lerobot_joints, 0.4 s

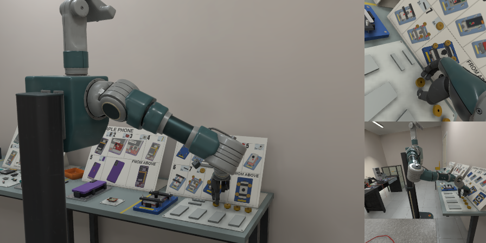R joints 31 61 -53 94 65 -38 -3, 531 -266 34, 0 0 -100, 87 49 0, 33, tips 15 23 124, 24 71 125, 6 70 125, -10 40 66, -21 39 59. Torso joints 851. Base. Camera -778 -863 561, 86 50 -14, 50 -87 0
{"j1.pos": 31.4, "j2.pos": 60.7, "j3.pos": -53.1, "j4.pos": 93.9, "j5.pos": 64.6, "j6.pos": -38.3, "j7.pos": -2.7, "grip.pos": 34, "thumb_x.pos": 14.7, "thumb_y.pos": 22.7, "thumb_z.pos": 124.2, "index_x.pos": 24.1, "index_y.pos": 71.0, "index_z.pos": 125.4, "middle_x.pos": 6.3, "middle_y.pos": 70.4, "middle_z.pos": 125.0, "ring_x.pos": -9.9, "ring_y.pos": 40.5, "ring_z.pos": 65.8, "little_x.pos": -21.0, "little_y.pos": 39.3, "little_z.pos": 59.4, "t1.pos": 851.4, "forward.pos": 0.0, "left.pos": 0.0, "turn_left.pos": 0.0}

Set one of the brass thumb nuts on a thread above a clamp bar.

{"j1.pos": 32.3, "j2.pos": 58.8, "j3.pos": -53.5, "j4.pos": 91.7, "j5.pos": 65.1, "j6.pos": -39.1, "j7.pos": -3.8, "grip.pos": 36, "thumb_x.pos": 14.8, "thumb_y.pos": 21.7, "thumb_z.pos": 124.2, "index_x.pos": 24.1, "index_y.pos": 72.0, "index_z.pos": 125.3, "middle_x.pos": 6.3, "middle_y.pos": 71.4, "middle_z.pos": 125.0, "ring_x.pos": -10.0, "ring_y.pos": 40.5, "ring_z.pos": 65.9, "little_x.pos": -21.5, "little_y.pos": 39.3, "little_z.pos": 58.7, "t1.pos": 851.4, "forward.pos": -0.1, "left.pos": -0.1, "turn_left.pos": 0.0}
